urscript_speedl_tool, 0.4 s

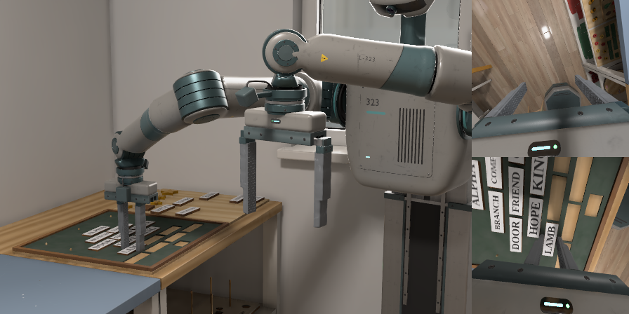R -263 549 1781, 0 100 0, 91 0 -41, 33. L 77 300 1153, 0 100 0, -78 0 62, 128. Camera 572, 0 18 98, 100 0 0

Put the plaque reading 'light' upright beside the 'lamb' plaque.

speedl(in_tool([0.052, -0.018, -0.052, 0.00, 0.00, 0.02]), a=5) # right
rq_move(189) # right
speedl(in_tool([0.001, 0.001, 0.000, 0.00, 0.00, 0.00]), a=5) # left
rq_move(0) # left
